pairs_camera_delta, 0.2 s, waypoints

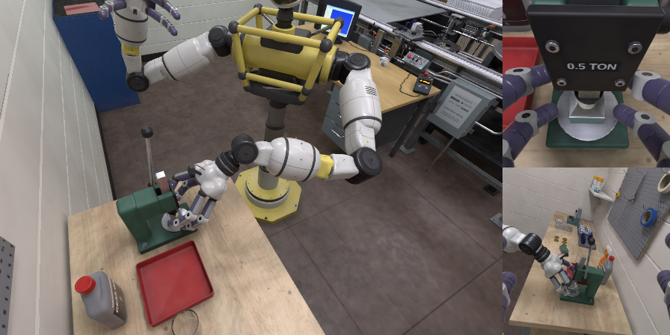R -387 -537 899, 36 75 -56, -86 3 -51, 202, tips 29 -117 235, 29 116 235, -29 116 235, -29 -116 235. L -273 157 917, -74 65 16, -46 -67 58, 79, tips 29 52 235, 29 -52 235, -29 -53 235, -29 52 235. Camera 882, 3 -67 -74

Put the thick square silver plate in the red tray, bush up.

R: position x=+0 y=+0 z=+0 rotation rx=-0.1 ry=+0.0 rz=-0.1 | L: position x=-11 y=+4 z=-3 rotation rx=-0.5 ry=-0.6 rz=+0.1 grip=+1 thumb thumb_x=+0 thumb_y=+0 thumb_z=+0 index index_x=+0 index_y=+0 index_z=+0 middle middle_x=+0 middle_y=+0 middle_z=+0 ring ring_x=+0 ring_y=+0 ring_z=+0
